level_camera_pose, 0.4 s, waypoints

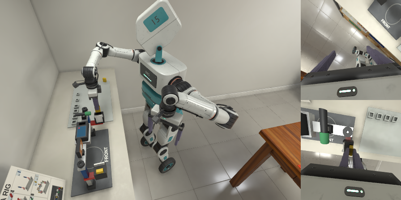R -312 730 731, -2 100 0, -25 0 97, 15. L 89 640 456, 0 100 0, -88 0 48, 128. Base. Camera 989, 3 67 74, 100 -4 0
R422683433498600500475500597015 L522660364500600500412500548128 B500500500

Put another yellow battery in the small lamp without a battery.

R422686433499600499476500597000
